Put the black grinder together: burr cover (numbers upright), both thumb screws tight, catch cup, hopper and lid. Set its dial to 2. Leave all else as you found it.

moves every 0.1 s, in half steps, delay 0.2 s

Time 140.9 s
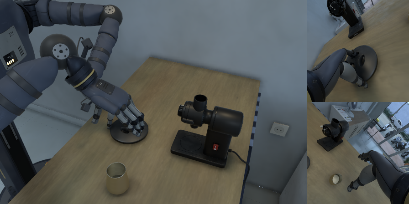C538 R477606366500600500599500483096t515488623i521606624m504606625r487607622l472604602e397592323 L470673433508600499401508511090t514508624i523404626m507402625r490460565l478461558e457586504

Lm499509500r500500497l501499498
Lr500500497l500500498
Lr500500497l500500498
L500498500
L502474500t501477503r500499497l500499498
L503450504
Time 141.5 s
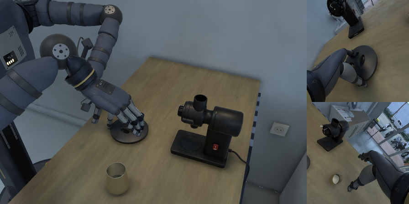C538 R477606366500600500599500483096t515488623i521606624m504606625r487607622l472604602e397592323 L470673433508600499401508511088t515507624i523404626m507403625r490460560l479460554e457586504

L511444527
L523454551r499499499l500499499
L535476571500498500500
L539498584
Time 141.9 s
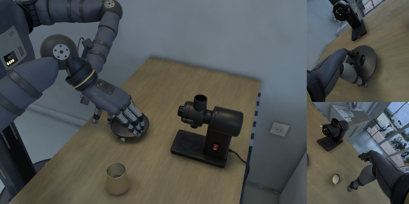C538 R478606366500600500599500483096t515488623i521606624m504606625r487607622l472604602e397592323 L471665435509600499401509511088t515507625i523404625m507403625r490459557l479459552e457580508

L540506588r500499499
L540504588500498500500
L540504588
L540506586e470502581
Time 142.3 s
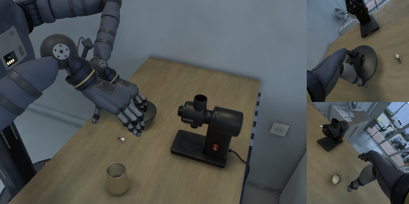C538 R478606366500600500599500483096t515488623i521606624m504606625r487607622l472604602e397592323 L479663452508600499401509510088t515507625i523404625m507403625r490458557l478458551e455576525

L540506588500498500500e464516582
L542504588e458524583
L542504588500498500500e456520575
L542504588e458512562
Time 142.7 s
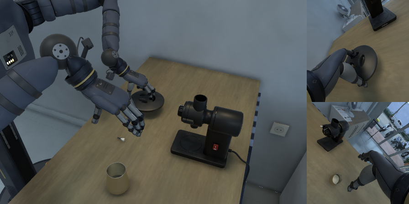C538 R478606366500600500599500483096t515488623i521606624m504606625r487607622l472604602e397592323 L488664471508600499401508509088t515507625i523404625m507403625r490458556l478458551e448577543

L540504586e456520561
L537506581500498500500
L524504553
hold
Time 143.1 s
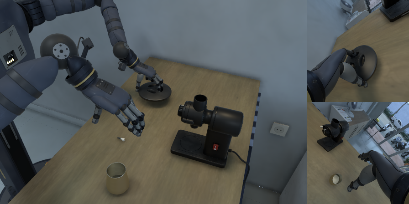C538 R478606366500600500599500483096t515488623i521606624m504606625r487607622l472604602e397591323 L497665490508600499401508508088t515507625i523404625m507403625r490458556l478458551e438581558

hold
hold
hold
hold
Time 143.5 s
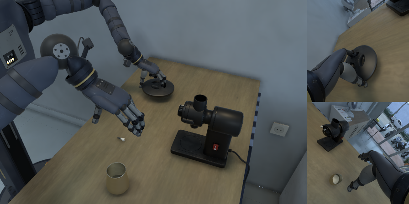C538 R478606366500600500599500483096t515488623i521606624m504606625r487607622l472604602e397591323 L500665497508600499401508507088t515507625i523404625m507403625r490458556l478458551e435581561

Rm500499500
Ri498500500m500485500r500492501l500499501
Ri496500500m500453485r500462496l502480507
Ri495500500m501445465r502437471l505448498
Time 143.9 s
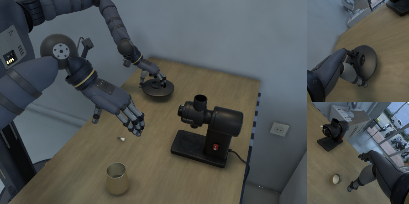C538 R478606366500600500599500483096t515488623i521606624m504606625r487607622l472604602e397591323 L500665497508600499401508507088t515507625i523404625m507403625r490458556l478458551e435581561

Rm502459453r502447450l507438471
Ri498500500m502483465r502475452l505460452 Lt501478503i501512501m498509500
Rl502487464
Rr501500492l500500483
